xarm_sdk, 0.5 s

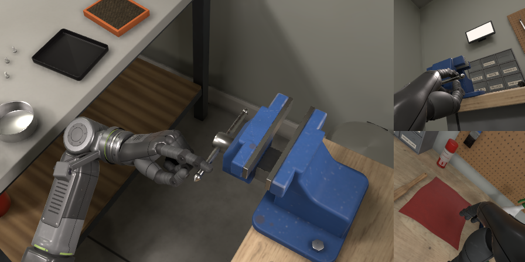R 469 15 1119, 0 0 -100, 100 0 0, 96, tips 15 -12 123, 21 106 124, 4 106 125, -13 107 122, -28 104 102. L 278 582 889, 93 -13 -34, -37 -32 -87, 0, tips 33 -78 95, 30 -119 117, 5 -40 64, -10 -37 59, -22 -37 55. Camera 476 281 1518, -32 51 -80, 85 52 0
right.set_servo_cartesian([468.5, 14.9, 1118.8, -179.9, 0.1, 90.0])
right.set_gripper_position(850)
right.move_thumb(14.9, -12.0, 123.1)
right.move_index(21.1, 105.6, 124.2)
right.move_middle(3.9, 106.3, 125.3)
right.move_ring(-12.6, 106.7, 121.6)
right.move_little(-28.2, 104.3, 102.2)
left.set_servo_cartesian([277.7, 582.4, 888.7, -111.6, -20.3, -90.0])
left.set_gripper_position(0)
left.move_thumb(32.8, -78.4, 94.6)
left.move_index(30.5, -119.1, 117.0)
left.move_middle(5.3, -40.2, 64.1)
left.move_ring(-9.9, -37.5, 58.6)
left.move_little(-21.8, -37.2, 54.6)

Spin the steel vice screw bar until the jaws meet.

right.set_servo_cartesian([468.7, 15.8, 1118.6, -179.9, 0.0, 90.0])
left.set_servo_cartesian([280.3, 666.1, 833.1, -111.9, -20.4, -90.1])
left.move_thumb(33.0, -78.8, 94.1)
left.move_index(27.7, -106.3, 122.6)
left.move_middle(5.3, -40.2, 64.3)
left.move_ring(-10.3, -38.0, 58.3)
left.move_little(-21.6, -37.1, 54.6)
